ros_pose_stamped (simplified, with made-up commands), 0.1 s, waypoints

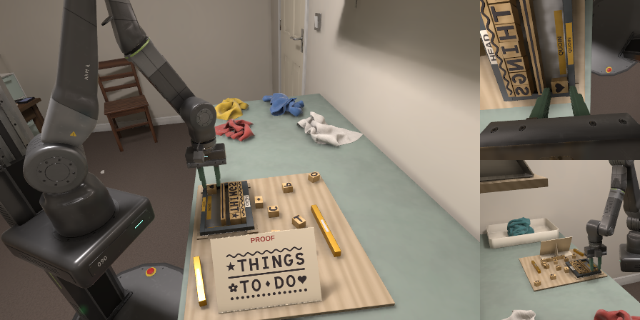R 308 246 45, 0 0 -100, -89 -45 0, 33. Base. Camera 681 -294 519, -38 76 -53, 92 39 -9
pose: {position: {x: 0.3083, y: 0.2459, z: 0.0454}, orientation: {x: 0.852, y: -0.523, z: 0.002, w: 0.000}}
gripper: {position: 0.0326}
base: {forward: 0.0000, left: 0.0000, turn_left: 0.000}

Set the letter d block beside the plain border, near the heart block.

pose: {position: {x: 0.3269, y: 0.2172, z: 0.0685}, orientation: {x: 0.855, y: -0.519, z: 0.001, w: -0.003}}
base: {forward: 0.0004, left: -0.0006, turn_left: 0.000}
